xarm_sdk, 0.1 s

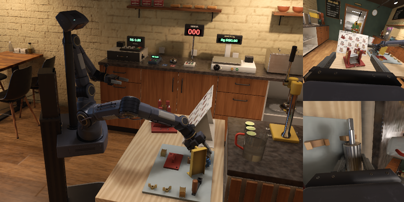R 653 -494 50, 58 -32 -75, 65 -36 67, 49. L 327 203 266, 82 -57 -7, -56 -82 11, 110. Base. Camera -22 -1740 886, 26 90 -36, 96 -27 3
right.set_servo_cartesian([653.0, -494.4, 50.3, 138.2, 0.0, 61.0])
right.set_gripper_position(378)
left.set_servo_cartesian([326.6, 202.7, 266.3, 122.1, -82.3, 23.0])
left.set_gripper_position(850)
base.move(0.0, 0.0, 0.0)

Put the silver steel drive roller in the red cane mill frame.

right.set_servo_cartesian([652.5, -494.2, 59.8, 138.4, 0.0, 61.0])
right.set_gripper_position(300)
left.set_servo_cartesian([326.9, 202.5, 266.3, 121.7, -82.4, 23.5])
